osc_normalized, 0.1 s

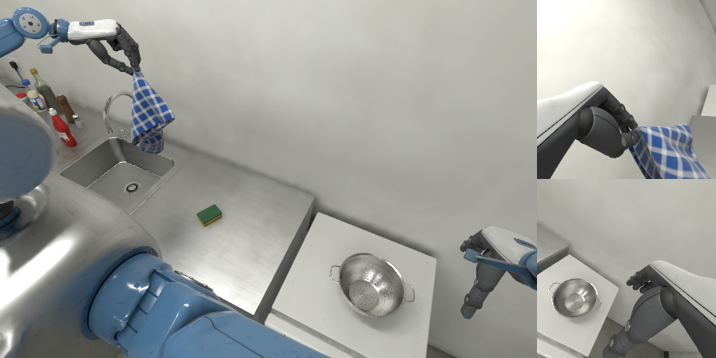R 474 -719 531, 0 0 -100, 100 0 0, 136, tips 21 -15 175, 30 148 177, 6 149 178, -18 150 173, -40 147 146. L 667 387 673, 38 -33 -87, -67 55 -50, 1, tips 24 -46 177, 35 -69 178, 11 -67 177, -15 -61 80, -31 -60 72. Camera -10 -437 1149, 63 29 -72, 45 -89 3

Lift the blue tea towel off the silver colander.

[0.000, 0.000, 0.000, 0.000, 0.000, 0.000, -1.00, 0.000, 0.000, 0.000, 0.000, 0.000, 0.000, 0.000, 0.000, 0.000, 0.000, 0.000, 0.000, 0.000, 0.000, 0.000, 0.000, 0.000, 0.000, 0.000, 0.000, 0.000, 1.00, 0.000, 0.000, 0.000, 0.000, 0.000, 0.000, 0.000, 0.000, 0.000, 0.000, 0.000, 0.000, 0.000, 0.000, 0.000]
